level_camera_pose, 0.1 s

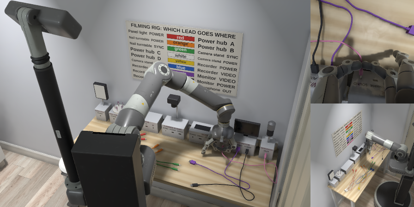R 286 1275 1287, 0 100 -6, -95 2 30, 0, tips 0 -13 158, 30 94 176, 0 8 161, -30 95 177. Base. Camera 1312, -3 59 81, 100 6 0
R571819572500600494405502530000t500500500i500500500m500500500r500500500 B500500500

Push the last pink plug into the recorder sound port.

R571818573500600495405502530000t500510494m500485491
